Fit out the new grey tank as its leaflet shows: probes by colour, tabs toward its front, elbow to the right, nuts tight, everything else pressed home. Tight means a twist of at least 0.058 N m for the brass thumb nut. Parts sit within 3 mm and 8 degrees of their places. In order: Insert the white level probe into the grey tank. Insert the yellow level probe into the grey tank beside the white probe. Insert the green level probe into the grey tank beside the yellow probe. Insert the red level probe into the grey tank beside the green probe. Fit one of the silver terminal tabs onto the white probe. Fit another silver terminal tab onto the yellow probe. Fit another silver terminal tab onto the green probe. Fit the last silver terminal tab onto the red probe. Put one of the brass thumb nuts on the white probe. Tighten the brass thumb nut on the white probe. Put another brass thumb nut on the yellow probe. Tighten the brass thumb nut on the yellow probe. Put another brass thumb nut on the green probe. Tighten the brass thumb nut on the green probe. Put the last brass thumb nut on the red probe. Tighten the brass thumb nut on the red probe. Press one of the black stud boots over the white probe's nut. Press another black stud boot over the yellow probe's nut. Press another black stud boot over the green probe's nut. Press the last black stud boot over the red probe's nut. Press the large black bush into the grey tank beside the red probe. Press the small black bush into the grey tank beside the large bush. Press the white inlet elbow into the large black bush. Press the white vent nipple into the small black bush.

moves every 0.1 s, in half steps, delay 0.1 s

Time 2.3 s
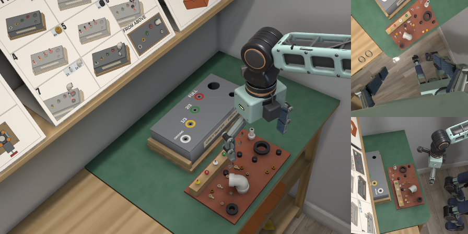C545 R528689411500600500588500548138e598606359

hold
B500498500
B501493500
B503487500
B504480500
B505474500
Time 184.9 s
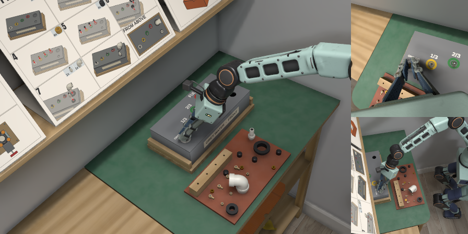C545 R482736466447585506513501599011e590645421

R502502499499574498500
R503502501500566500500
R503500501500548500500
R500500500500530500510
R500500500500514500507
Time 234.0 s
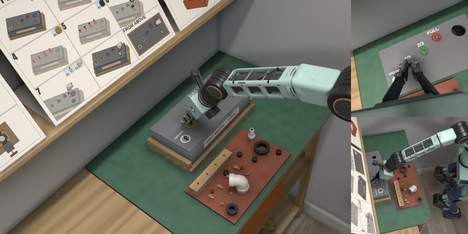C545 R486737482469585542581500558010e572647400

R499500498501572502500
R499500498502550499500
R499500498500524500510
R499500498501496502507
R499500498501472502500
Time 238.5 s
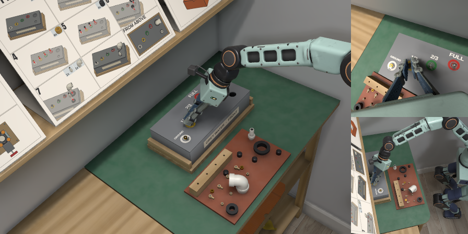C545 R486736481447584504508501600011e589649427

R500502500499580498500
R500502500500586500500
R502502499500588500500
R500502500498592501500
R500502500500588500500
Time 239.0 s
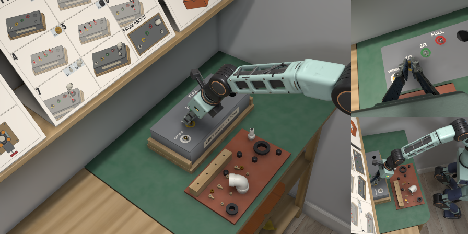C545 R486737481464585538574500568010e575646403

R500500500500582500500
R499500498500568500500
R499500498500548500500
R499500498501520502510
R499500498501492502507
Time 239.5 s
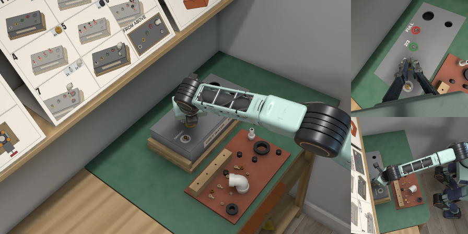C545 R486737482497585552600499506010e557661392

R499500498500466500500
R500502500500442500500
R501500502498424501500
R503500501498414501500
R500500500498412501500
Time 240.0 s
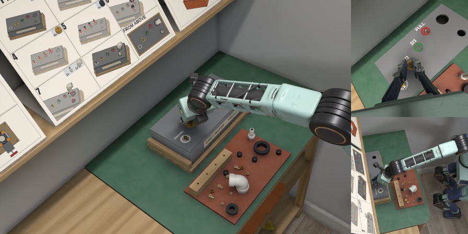C545 R486737481478585547590500543017e567651395

R500498500500412500500
R500498500500412500500
R500496500499414503500
R499496503497422503500
R498498501497440503500
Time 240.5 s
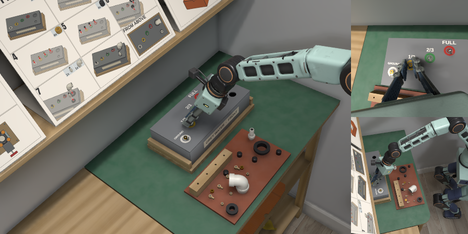C545 R486737481450585517531500595017e587646420

R501500502498458501500
R500500500498478501500
R500500500498492501500
hold
hold
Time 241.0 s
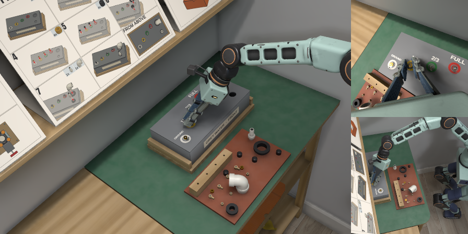C545 R486736481447585498498501600017e590652431

hold
hold
hold
R500500500500512500483
R500500500500526500500
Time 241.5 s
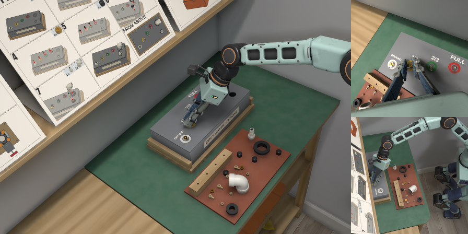C545 R486736481447584498498501600017e590652431

R500500500500548500500
R500502500499566498500
R500502500501578497500
R500502500499584498500
R502502499500588500500
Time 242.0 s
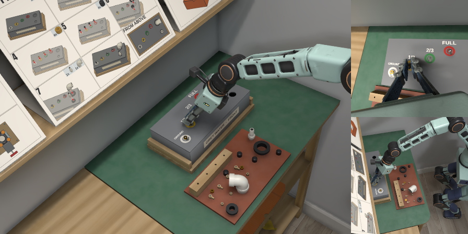C545 R486737481453585523545501589010e584645416

R502502499500590500500e413530400
R500500500500590500500
R500500500499582498500
R500500500500572500500
R499500498502552499500
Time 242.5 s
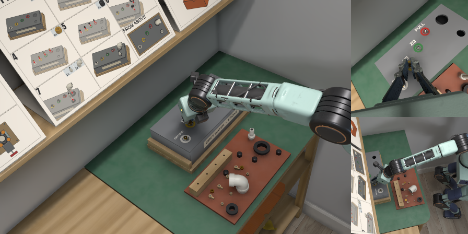C545 R486737482485585550596500528010e563654393

R499500498502526499510
R499500498501498502507
R499500498499470503500
R502500499498446501500
R501500502500428500500
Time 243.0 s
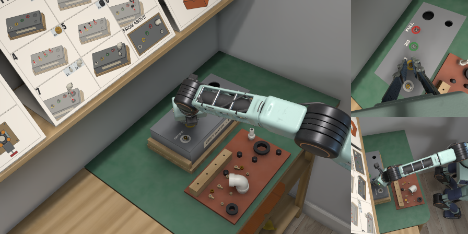C545 R486737481493585552599500514017e559658391

R501500502500416500500
R500500500498410501500
R502498499498412501500
R500498500498414501500
R498498501498416501500
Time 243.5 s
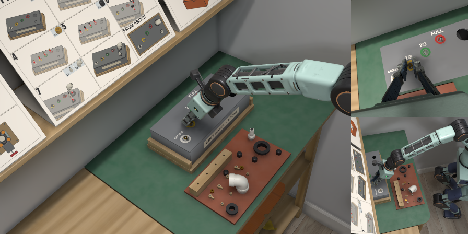C545 R486737481459585533563500578017e579645408

R499496503499420503500
R500498500499434503500e529530575
R500500500496454502500
R499500498498478501483
R501502502498506501500
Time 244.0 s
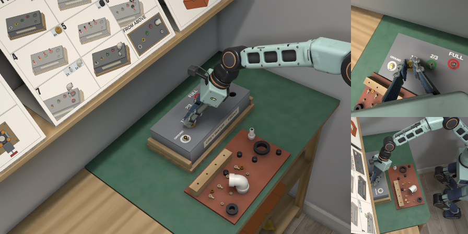C545 R486736481447585501503500600017e590650429

R499500498500534500500
R500502500500558500500
R500502500500574500500
R500502500499584498500
R500504500499588498500
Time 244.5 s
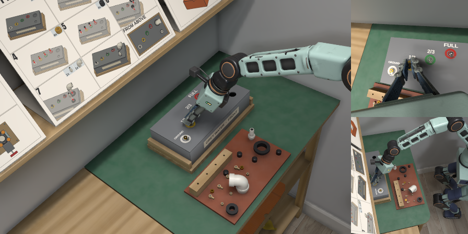C545 R486736481451585520538501592011e586645418

R500502500500588500500
R501502502498590501500
R500500500500586500500
R500500500500580500500
R500500500502562499500
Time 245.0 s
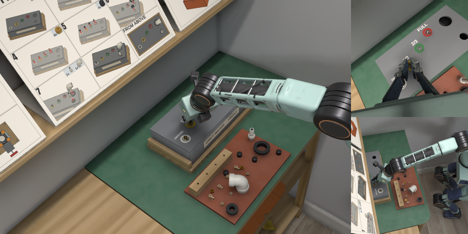C545 R486737482482585549594500535010e565653394

R499500498502538499510
R499500498501510502507
R500500500499484503500
R501500502501458502500
R500502500500436500500
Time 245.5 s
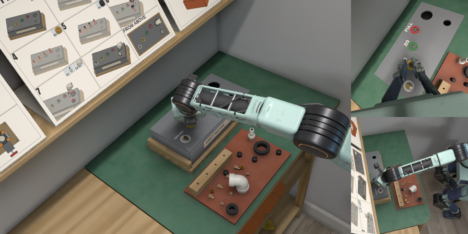C545 R486737481495585552600500509018e558660392

R502500499498422501500
R500500500498414501500
R500500500500410500500
R499498498498414501500
R500496500498416501500
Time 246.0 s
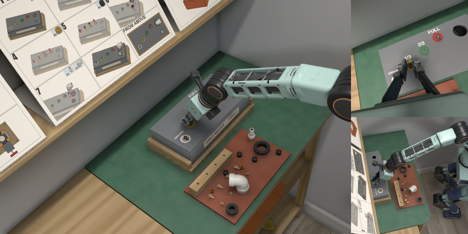C545 R486737481462585536569500573018e577646405

R499496503498420501500e552516595
R498498501499424503500
R500500500497442503500
R501500502496464502483
R500500500498492501500
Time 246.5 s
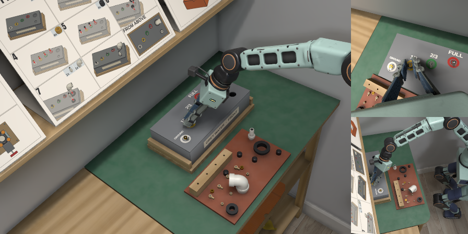C545 R486736481447585504507500600018e590649428

R500502500500520500500
R500502500500548500500
R500502500499566498500
R500502500499578498500
R500502500498584501500
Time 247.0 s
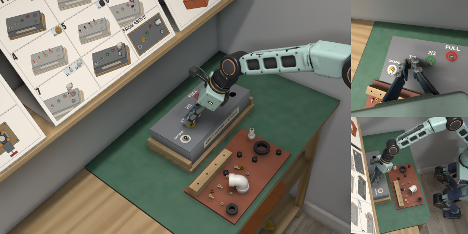C545 R486736481450585516531500595011e587646420

R502504499498586501500
R500502500499586498500
R500502500499588498500
R500500500500586500500
R500500500503574501500
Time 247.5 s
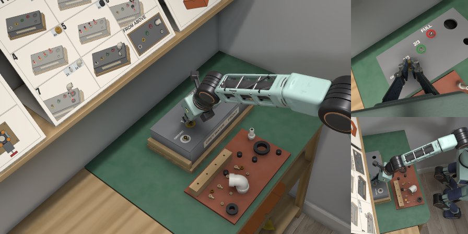C545 R486737482478586547590500543010e567650396

R499500498503554501500
R499500498500528500510
R499500498498500501506
R500500500501474502500
R501500502501448502500
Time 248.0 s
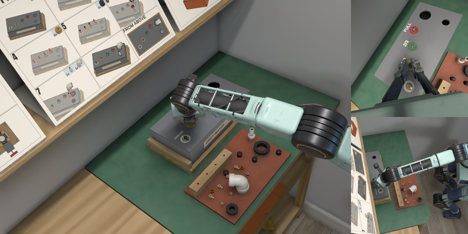C545 R486737481498585552600499506017e557661392

R501500502498430501500
R502500499498418501500
R499500498498410501500
R500498500500412500500
R501498502500416500500
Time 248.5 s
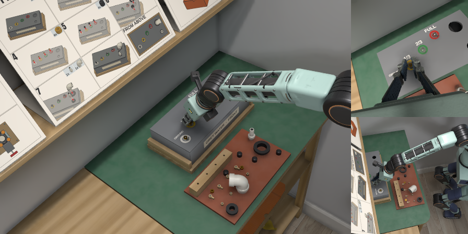C545 R486737481466585539575500566017e574646403

R500498500498416501500e562508598
R498498501497418503500
R498498501497430503500
R501498502496450502500
R499500498498472501500
